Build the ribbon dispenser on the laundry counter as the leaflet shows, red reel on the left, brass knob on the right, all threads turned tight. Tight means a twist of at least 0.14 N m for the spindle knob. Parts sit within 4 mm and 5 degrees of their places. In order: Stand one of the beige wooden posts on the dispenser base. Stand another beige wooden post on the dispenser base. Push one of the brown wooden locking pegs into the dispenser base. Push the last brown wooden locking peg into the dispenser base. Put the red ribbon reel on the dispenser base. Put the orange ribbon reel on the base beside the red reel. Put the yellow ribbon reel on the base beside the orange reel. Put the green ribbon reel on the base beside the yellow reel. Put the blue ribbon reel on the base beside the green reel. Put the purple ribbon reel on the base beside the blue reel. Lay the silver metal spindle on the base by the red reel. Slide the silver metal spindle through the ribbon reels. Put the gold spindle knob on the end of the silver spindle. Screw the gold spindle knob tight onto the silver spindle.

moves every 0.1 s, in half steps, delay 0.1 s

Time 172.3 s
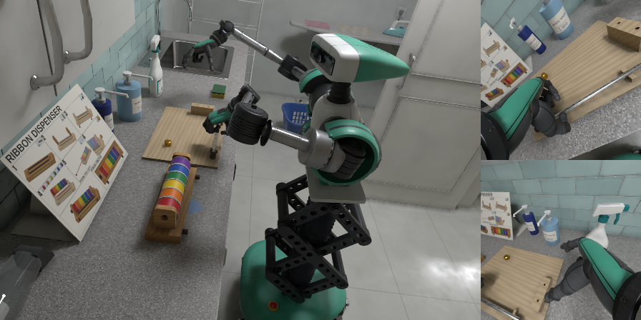C536 R470652618497576435400499503096t515488623i524605624m506606625r490540566l479539560e573646634 L497690545501600500600499495015t517475606i518434607m506456574r490460565l478461559e518623459

Li500499500
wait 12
L500506500
L498516499
L498528499e499506508
L500534500497500501500
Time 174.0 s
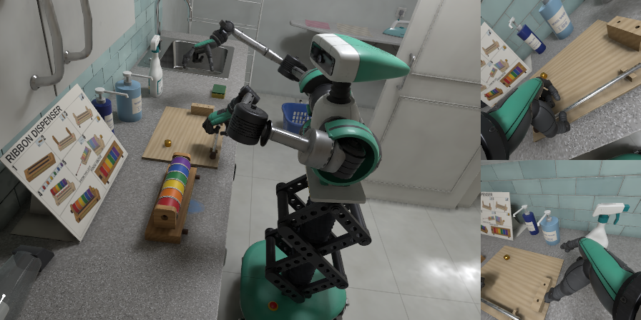C536 R470652618497576435400499503096t515488623i524605624m506606625r490540566l479539560e573646634 L497692545501600500600499495014t517474606i517432607m507456574r490460566l478461559e518624459

L500532500
L500526500500500500500
L500518500
L501514498
hold
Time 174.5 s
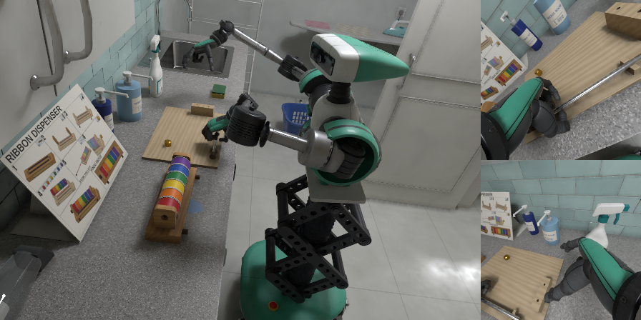C536 R470652618497576435400499503096t515488623i524605624m506606625r490540566l479539560e573647634 L497699545500600500600500495014t517474606i517432607m507456574r490460566l478461559e517626461

L500502500
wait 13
Lt500498500i500502500
Lt501495500i501505500
hold
Li500505500m499500500
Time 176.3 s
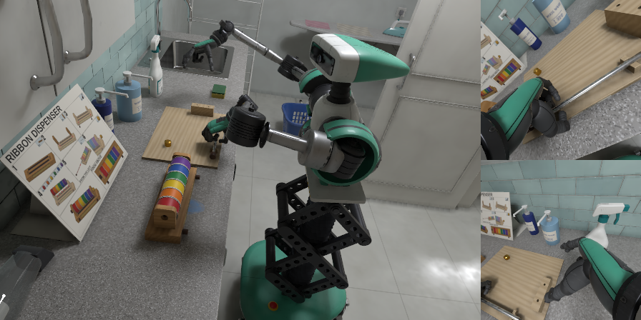C536 R470652618497576435400499503096t515488623i524605624m506606625r490540566l479539560e573647634 L497700545500600500600500495012t517472606i517434607m507456574r490460566l478461559e517627461

Lt500498500i500505500
hold
Lt500498500i501505500
Lt500497500i501505500
Lt500497500i501505500
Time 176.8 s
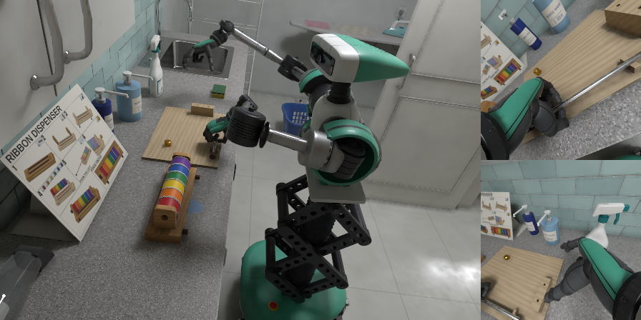C536 R470652618497576435400499503096t515488623i524605624m506606625r490540566l479539560e573647634 L497700545500600500600500495004t518468606i518441608m506456574r490460566l478461559e517627461

Lt500496500i500505500
Lt500500499i500501499
Lt500497498i500504497m500500498r500500498l501500499
Lt501494496i501506495m500500497r500500497l501500497
hold
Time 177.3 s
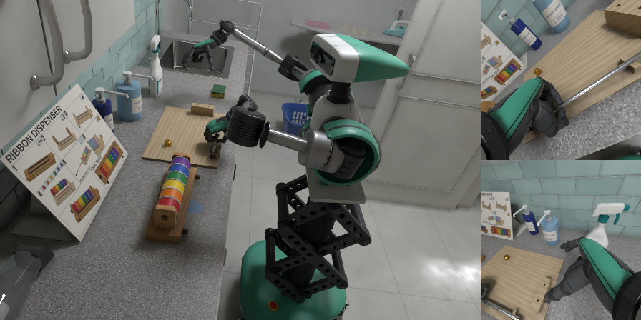C536 R470652618497576435400499503096t515488623i524605624m506606625r490540566l479539560e573647634 L497700545500600500600500495001t517466606i519444608m506456574r490460566l479461559e517627461

Lt501492497i501507497m500500497r500500497
Lm500500497r500500497l501500498
Lm500500497l501499498
Lm500500497r500500497l500500498
Li502508496m500500497l500500498
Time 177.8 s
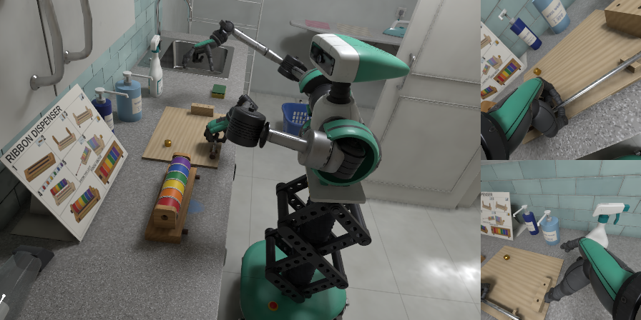C536 R470652618497576435400499503096t515488623i524605624m506606625r490540566l479539560e573647634 L497700545500600500600500495000t518465606i519445608m506456569r491460561l480461555e517627461

Lm500500497r499500497l500500498
hold
L500496500m500500497r500499498l500499498
L500490500
L501478498
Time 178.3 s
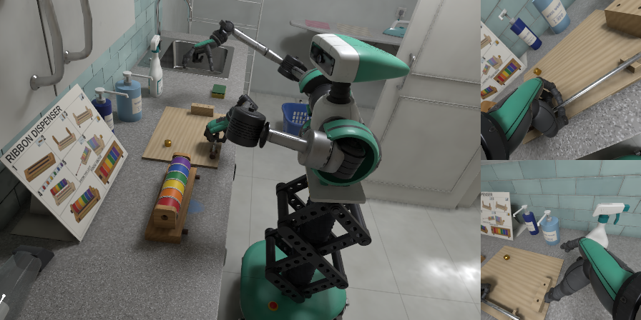C536 R470652618497576435400499503096t515488623i524605624m506606625r490540566l479539560e573647634 L497700545500600500600500495000t518465606i520445608m506456565r490460558l479460553e517627461

L501468496m500499499r499499499l500499499
L501458492
L502452488
L499456489r500498499e504476487
L501468492e504478487
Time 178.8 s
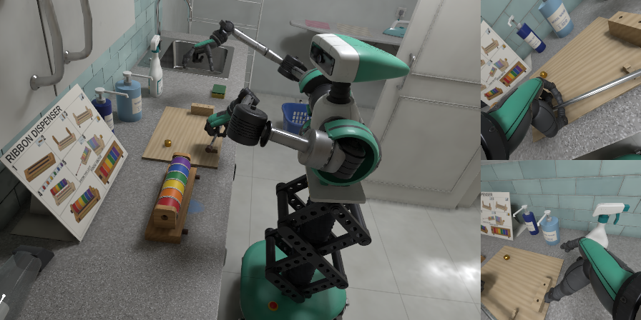C536 R470652618497576435400499503096t515488623i524605624m506606625r490540566l479539560e573647634 L497692544500600500600500495000t517465606i520446608m506455563r490459557l478459551e518623458

L501482496
hold
hold
hold
hold
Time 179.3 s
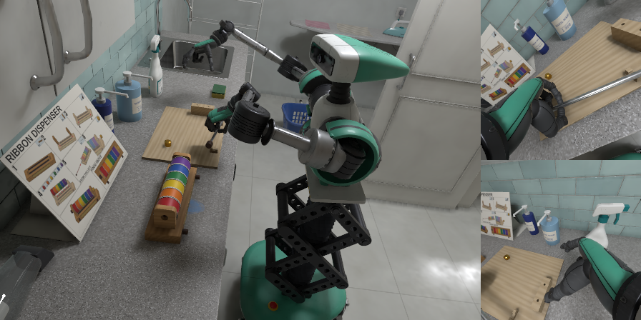C536 R470652618497576435400499503096t515488623i524605624m506606625r490540566l479539560e573647634 L497687542500600500600500495000t517465606i520446608m506455563r490457556l478459551e519620457

B500504500
B501516501
B501533501
B501546502
B502552502
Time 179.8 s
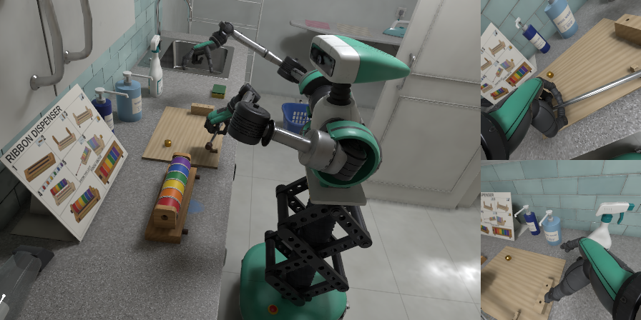C536 R469653613497576435400499503096t515488623i524605624m506606625r490540566l479539560e572647628 L496688538500600499600500495000t517465606i520446608m506455563r490457556l478459551e518620450

B502550503
B501542502
Lt503493497 B501528501
hold
hold
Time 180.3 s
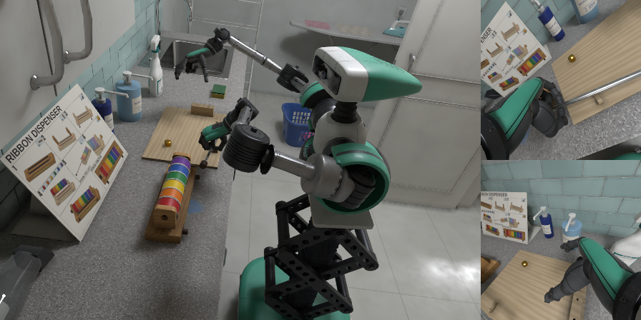C536 R466651586498577436400499502096t515488623i524605624m506606625r490540566l479539560e569647605 L494687511500600500600500496000t517465606i520446608m506455563r490457556l478459551e517620427

hold
hold
hold
hold
hold
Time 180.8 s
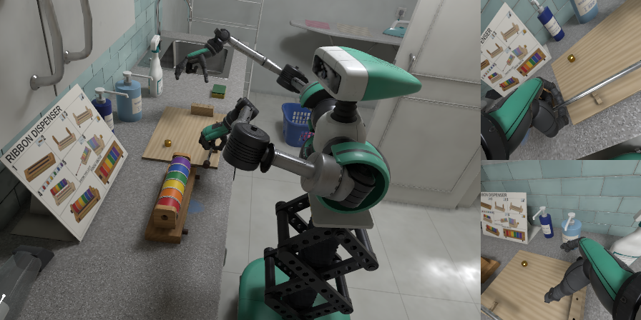C536 R466652587498576435400499502096t515488623i524605624m506606625r490540566l479539560e569647604 L494687512500600500600500496000t519465606i520446608m506455563r490457556l478459551e516620427

hold
hold
hold
hold
hold
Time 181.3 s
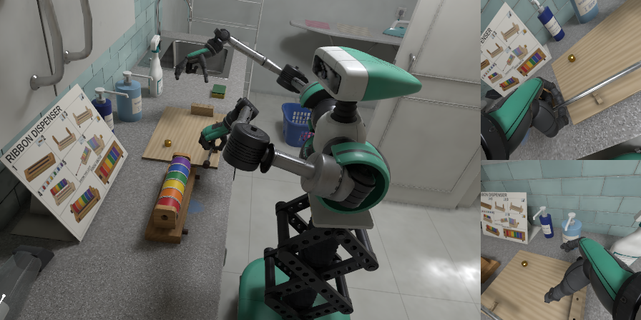C536 R466652587498576435400499502096t515488623i524605624m506606625r490540566l479539560e569647604 L494687512500600500600500496000t519465606i520446608m506455563r490457556l478459551e517620427

hold
hold
hold
hold
Rt500509502i500496501m500496500 L505500479
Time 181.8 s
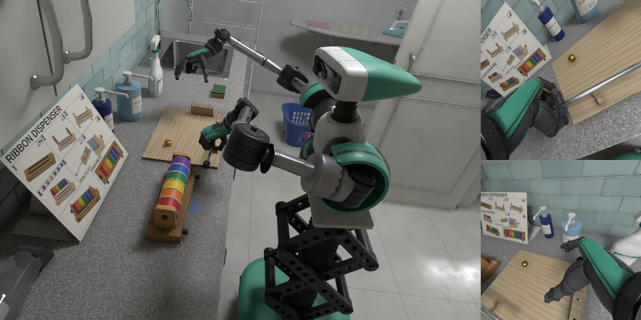C536 R466652587498576435400499502096t515488623i524605624m506606625r490540566l479539560e569647604 L494687512500600500600500496000t519465606i520446608m506455563r490457556l478459551e517620427

R501500496t500510502i500495501m500494500 L511502455
R501498479504500499500t500509501i500495500 L515502425498500499500
R500498456506500500500i500500499m500494500 L516500402e511490411
R501498422511500499500m500495501 L508496387496500499500e523488398
R502500399515500499500m500496500 L501494384496500501500e532488393
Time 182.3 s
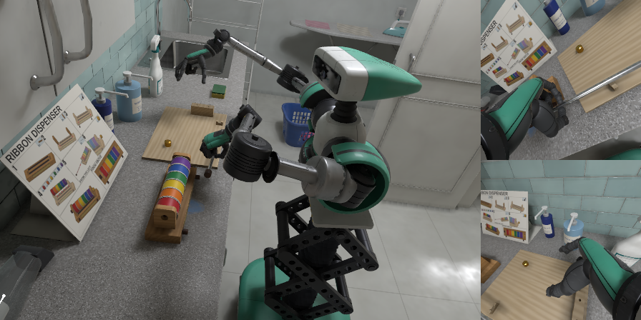C536 R466652583498578437400500502085t515498624i523596627m506600625r490540566l479539560e570647605 L497688498500600499600500496000t519465606i520446608m506455563r490457556l478459551e518619413

R502502387519500500500i501504498 L496494385496500501500e540496393
R503502385519500500500i501504498 L496494385e551500391
R503502385517500499500t500503501i501507498m500499500 L496494385496500499500
R503502385517500499500t500510501i500504499m500496500r500500499l500500498 L496494385494500498500
R505502386517500499500t500500501i500503498m500500501r499500500l500500499e451502477 L494494384494500500500
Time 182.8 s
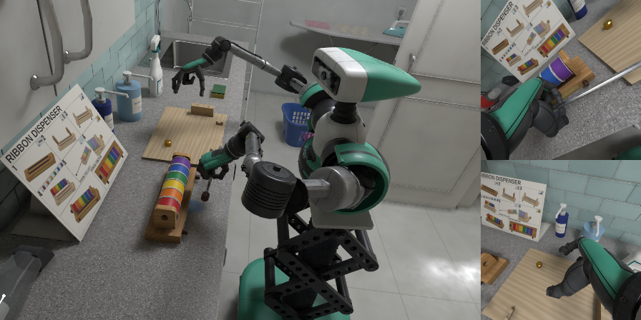C536 R467653556499586450400500503082t515498624i524596627m506595625r490540566l479539560e566648603 L496686468500600497600500496000t519465606i520446608m506455563r490457556l478459551e529619385

R505504386517500499500t500498499m500501500l500500501e442502470 L496494387
R504504387517500499500t500495499i500502498r500500501l500500501e436502464 L496492387496498501500
R505508386517500499500e429502455 L496494387
R503506385517500499500 L494494386494500498500
R503508385519500500500i501504498 L496494387
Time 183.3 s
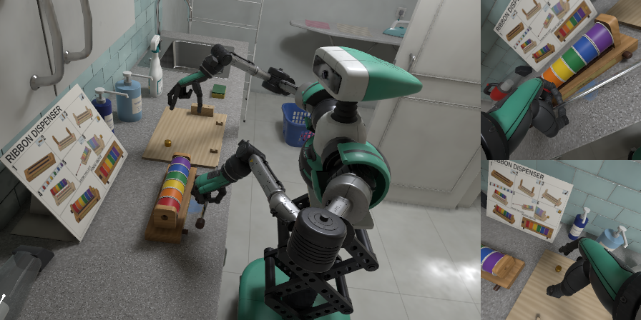C536 R468655526499593464400500503081t515499624i523595627m506595625r490540566l479539560e551648595 L495685438500600493600500496000t519465606i520446608m506455563r490457556l478459551e553626361

R505510386519500500500t500506501i500506499m500497500r500500499l500500499 L496492387496500501500
R505510386517500499500t500514501i500502499m500493500r500500497l500500497 L496492387496500501500
R505512386517500499500t501520501i500497501m500490500l501500497 L496494387496500501500
R502514387517500499500t500495499i500500499m500503500r500500501l500500501e437478409 L494494386496500501500
R504516387519500500500t500488499i501498499l500500502 L494492386496500501500
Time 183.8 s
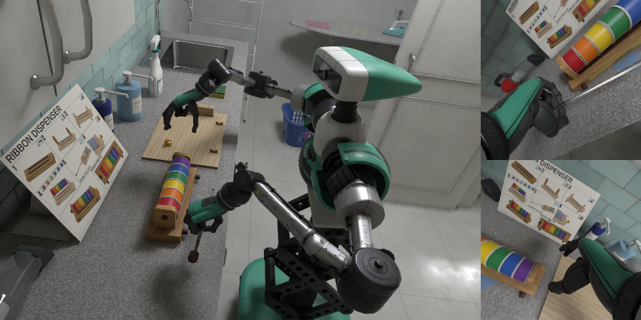C536 R469658497500598479400500503067t515510625i523597627m506589625r490540564l479539557e531647576 L494683408500600490600500496000t519465606i520446608m506455563r490457556l478459551e579640352

R504518387518500502500l500500502 L493492388496500501500e556534504
R503524389516500501500 L487490388e543530504
R503532398515500501500 L479488392498500499500
R503532421513500500500 L462488401
R501526448510500501500 L443488413
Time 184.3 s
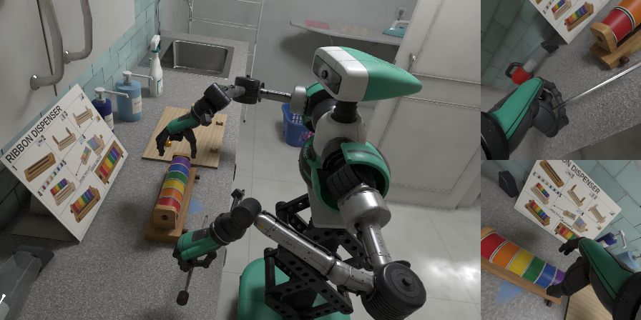C536 R470664469500600495400500504081t515499624i524595626m506595625r490540566l479539559e520642549 L490681379500599488600500496000t519465606i520446608m506455563r490457556l478459551e593647352

R499514477 L425490439
R500506494500500500500 L420494467
L429498493
L442502508
L457504515
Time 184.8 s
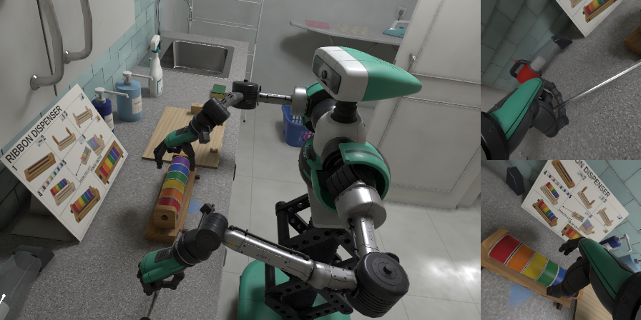C536 R470668462500600500400500504081t515499624i524595626m506595625r490540566l479539559e519642542 L473680364500599487600499496000t519465606i520446608m506455563r490457556l478459551e580640352

L469506517t502493497i500508494
L478504516
L485502512
Li501507496
hold
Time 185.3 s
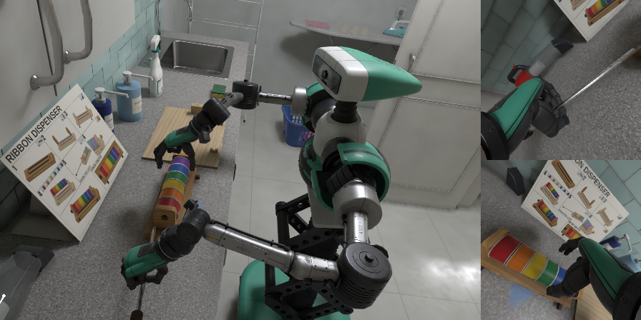C536 R470668462500600500400500504081t515499624i524595626m506595625r490540566l479539559e519642542 L465681368500599487600500496000t520466606i519446607m506455563r490457556l478459551e572636353

hold
L500498500
hold
hold
hold
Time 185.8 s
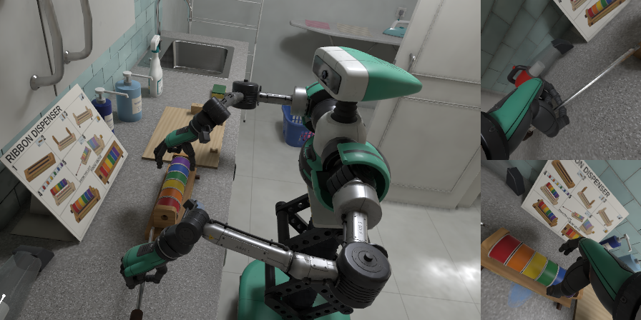C536 R470668462500600500400500504081t515499624i524595626m506595625r490540566l479539559e519642542 L465681368500599487600500496000t520466606i519446607m506455563r490457556l478459551e572636353

hold
hold
L502498501
hold
hold
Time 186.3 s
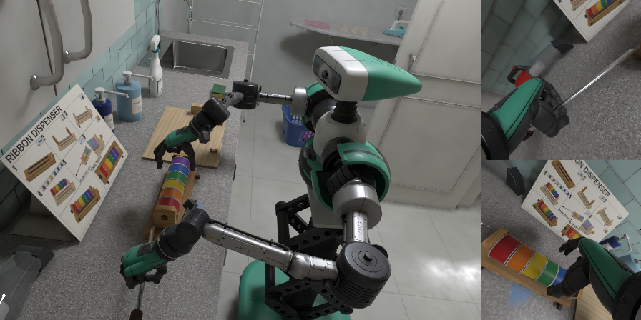C536 R470668462500600500400500504081t515499624i524595626m506595625r490540566l479539559e519642542 L465681368500599487600500496000t520466606i519446607m506455563r490457556l478459551e572636353

hold
L501500504500502500500t499493497
L501500509503506499500
L500500513505510497500
L499500515505512497500
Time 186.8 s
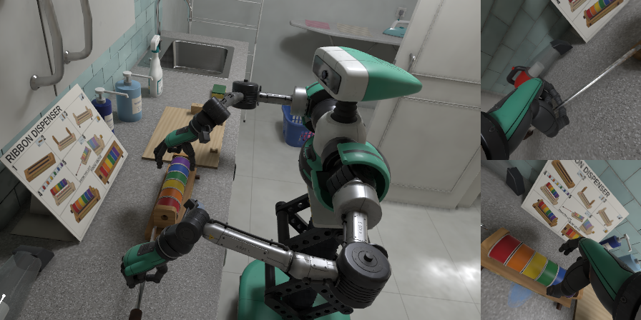C536 R470668462500600500400500504081t515499624i524595626m506595625r490540566l479539559e519642542 L465681369500599487600500494000t519466606i519446607m506455563r490457556l478459551e572636353

L501500515505512497500
L501500515504510499500
L501500511503506499500
hold
hold
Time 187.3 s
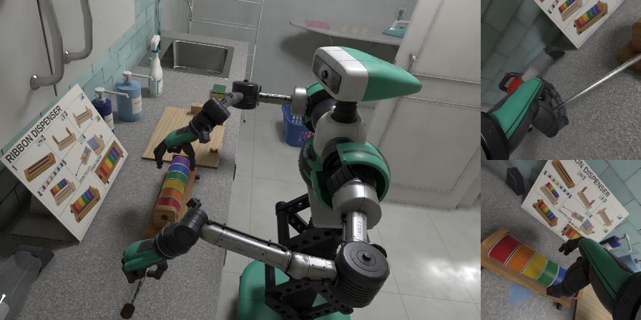C536 R470668462500600500400500504081t515499624i524595626m506595625r490540566l479539559e519642542 L465682372501600491599498485000t518466607i519446607m506455563r490457556l478459551e571636353

hold
hold
hold
hold
hold
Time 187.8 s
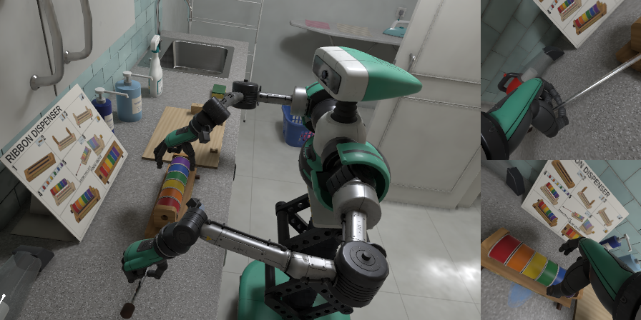C536 R470668462500600500400500504081t515499624i524595626m506595625r490540566l479539559e519642542 L465682372501600491599498485000t518466607i519446607m506455563r490457556l478459551e571636353

hold
hold
hold
L500498500501492503500
L501498498503486503500
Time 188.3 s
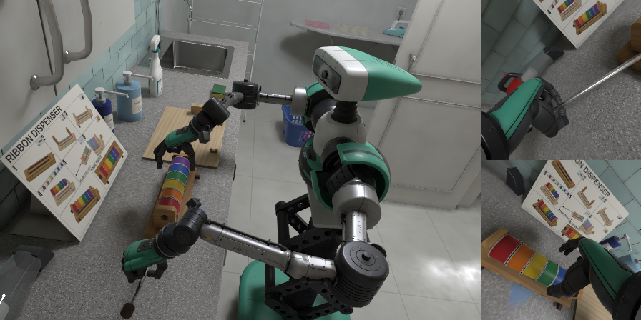C536 R470668462500600500400500504081t515499624i524595626m506595625r490540566l479539559e519642542 L465682372501600491599498485000t518466607i519446607m506455563r490457556l478459551e571636353

L500498500503488503500
L499500502
L501500503500498500500
hold
hold
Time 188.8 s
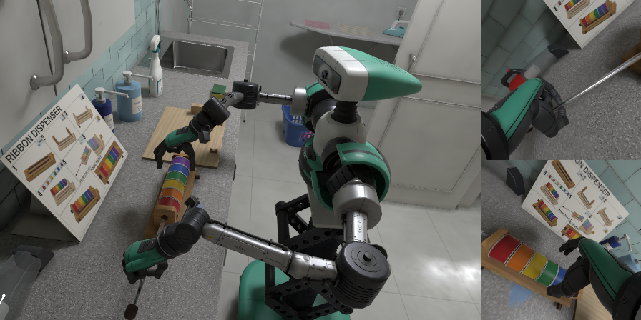C536 R470668462500600500400500504081t515499624i524595626m506595625r490540566l479539559e519642542 L465682373500600493600500493000t518466607i519446607m506455563r490457556l478459551e572636353

L500498500
hold
hold
hold
hold
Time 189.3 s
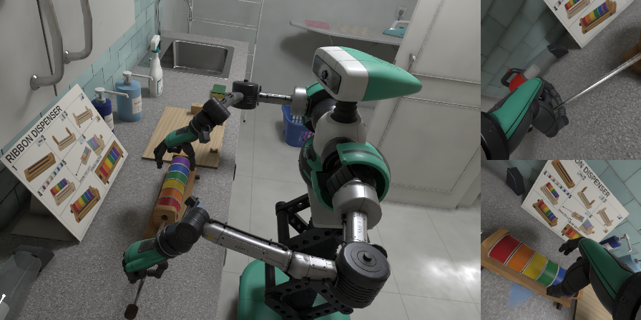C536 R470668462500600500400500504081t515499624i524595626m506595625r490540566l479539559e519642542 L465682372500600493600500493000t518466607i519446607m506455563r490457556l478459551e572636353

hold
L501500503
L500500506
L501500509500498500500
L502500513t500492496
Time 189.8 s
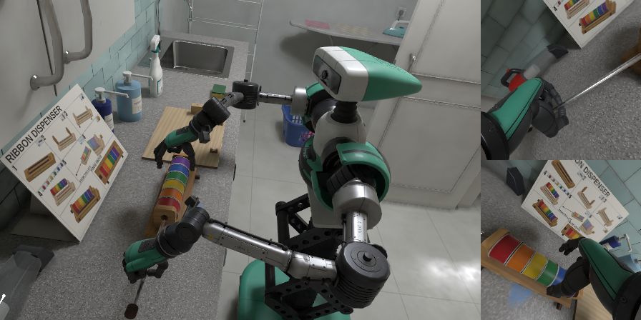C536 R470668462500600500400500504081t515499624i524595626m506595625r490540566l479539559e519642542 L465682373500600493600500493000t518466607i519446607m506455563r490457556l478459551e571636353

L501500515
L501500517
L503500518
L503502518
L501500515
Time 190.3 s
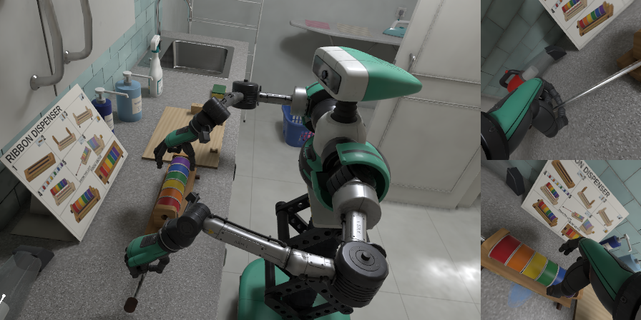C536 R470668462500600500400500504081t515499624i524595626m506595625r490540566l479539559e519642542 L465682377500600493600500494000t517465606i519446607m506455563r490457556l478459551e571636353

L499500515
L501498511
hold
hold
hold
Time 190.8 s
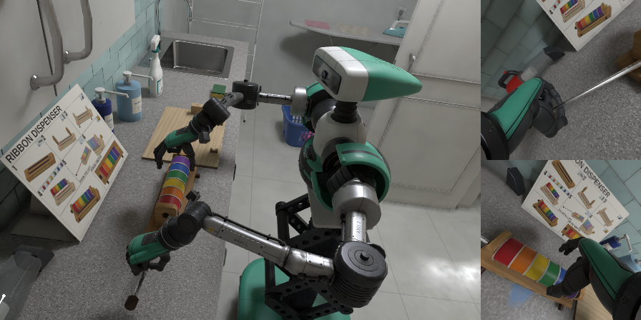C536 R470668462500600500400500504081t515499624i524595626m506595625r490540566l479539559e519642542 L465683378500600493600500494000t517465606i519446608m506455563r490457556l478459551e570636353

hold
L499498502
L501498498
L501496496
L500496494
L500496494500498500500
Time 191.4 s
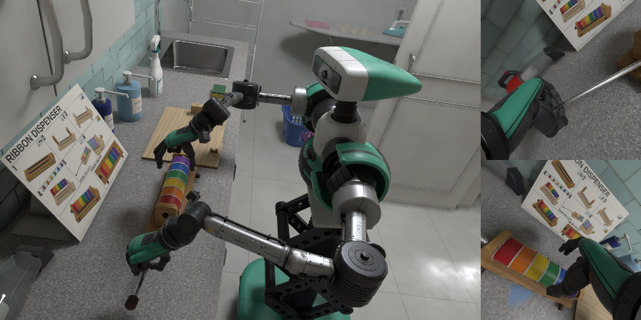C536 R470668462500600500400500504081t515499624i524595626m506595625r490540566l479539559e519642542 L465683378500600493600500493000t517465606i519446608m506455563r490457556l478459551e571636353

L501498496500496500500
L503498499499494502500
L504498501499494502500
L504498501499494502500
L502498501499494502500
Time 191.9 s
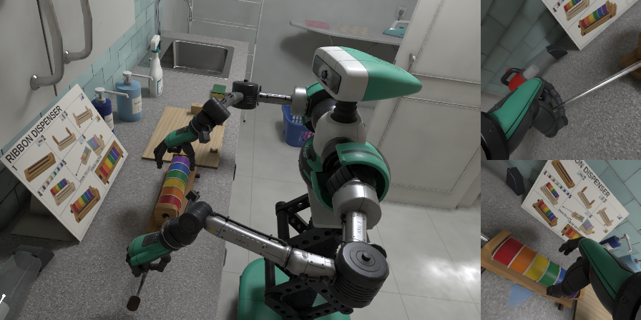C536 R470668462500600500400500504081t515499624i524595626m506595625r490540566l479539559e519642542 L466682377499600493600500498000t517465606i519446608m506455563r490457556l478459551e571636353

L502498501
L502498501500498500500
hold
hold
hold
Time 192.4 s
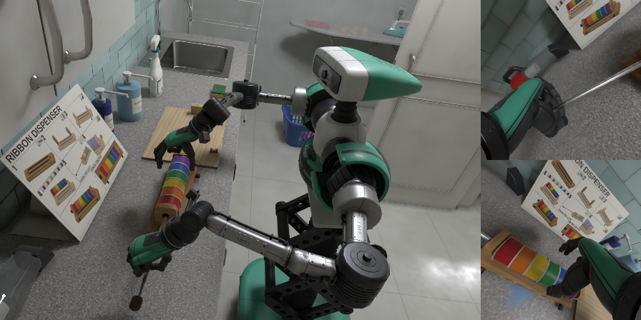C536 R470668462500600500400500504081t515499624i524595626m506595625r490540566l479539559e519642542 L466682377499600493600501500000t517465606i519446608m506455563r490457556l478459551e572636353

hold
hold
hold
hold
L500500500500498500500
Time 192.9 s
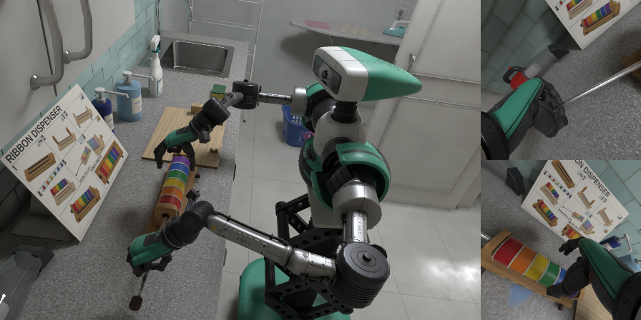C536 R470668462500600500400500504081t515499624i524595626m506595625r490540566l479539559e519642542 L466682377499600493600501500000t517465606i519446608m506455563r490457556l478459551e572636353

hold
L499500502502498501500
L501498504502498501500
L500498506502498501500
L501500509
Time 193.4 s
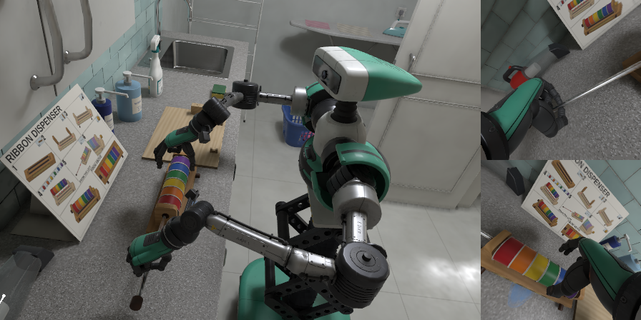C536 R470668462500600500400500504081t515499624i524595626m506595625r490540566l479539559e519642542 L466682378499600493600501502000t517465606i519446608m506455563r490457556l478459551e571636353

L501500509
L501500509
hold
hold
L502498501
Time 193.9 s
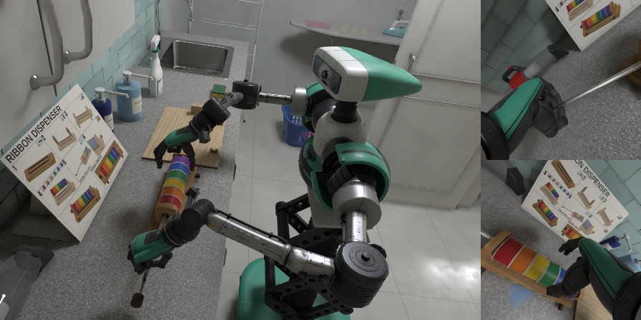C536 R470668462500600500400500504081t515499624i524595626m506595625r490540566l479539559e519642542 L466683380499600494600501502000t517465606i519446608m506455563r490457556l478459551e571636353

hold
Li501506497
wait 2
L501500504
L501500511
L501500517
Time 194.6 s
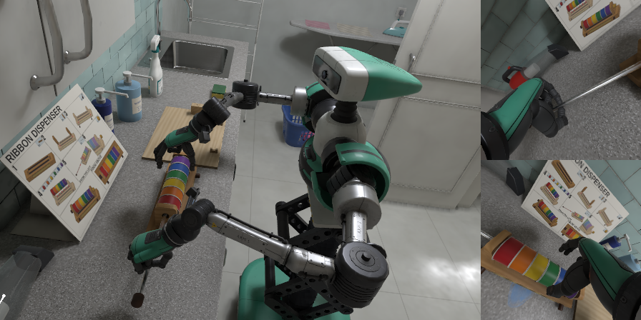C536 R470668462500600500400500504081t515499624i524595626m506595625r490540566l479539559e519642542 L466683380499600494600501502000t517465606i519446608m506455563r490457556l478459551e571636353

L502502520
L503502522
L503502524
L502502526
L502504526503498499500e491490503
